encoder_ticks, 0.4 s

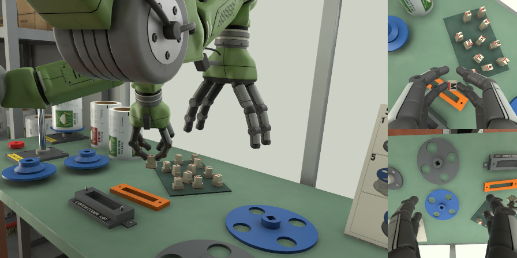R joints -14 -51 92 76 111 158 35, 367 -127 213, 0 0 -100, 0 100 0, 126, tips 18 -74 147, 18 74 147, -18 74 147, -18 -74 147. L joints -28 -32 48 93 117 120 -69, 421 124 110, 34 26 -91, 62 -78 1, 12, tips 18 14 146, 18 -14 147, -18 -15 147, -18 15 147. Torso joints 784. Base. Camera -105 -446 335, 75 63 -21, 65 -76 5
1891,1464,3095,2910,3311,3849,2444,126,18,-74,147,18,74,147,-18,74,147,-18,-74,147,1726,1680,2592,3105,3374,3408,1264,12,18,14,146,18,-14,147,-18,-15,147,-18,15,147,784,0,0,2048

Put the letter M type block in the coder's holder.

1891,1464,3094,2911,3311,3848,2445,126,18,-74,147,18,74,147,-18,74,147,-18,-74,147,1665,1561,2612,3150,3175,3668,1544,13,18,14,146,18,-14,146,-18,-10,145,-18,10,145,784,0,0,2048
